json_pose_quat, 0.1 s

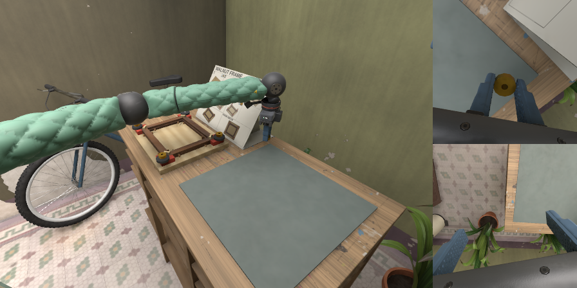R 677 -420 482, 0 0 -100, 0 100 0, 110. L 967 -15 82, 1 1 -100, 97 23 1, 28. Base. Camera 284 -330 519, 64 55 -54, 64 -77 -3
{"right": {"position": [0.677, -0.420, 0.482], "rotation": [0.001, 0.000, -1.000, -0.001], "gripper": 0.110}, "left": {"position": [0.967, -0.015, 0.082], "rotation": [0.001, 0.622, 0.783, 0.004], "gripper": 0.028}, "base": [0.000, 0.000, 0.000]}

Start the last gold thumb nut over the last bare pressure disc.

{"right": {"position": [0.677, -0.419, 0.482], "rotation": [0.001, 0.000, -1.000, 0.000]}, "left": {"position": [0.926, -0.002, 0.096], "rotation": [-0.002, 0.605, 0.797, 0.000], "gripper": 0.019}}
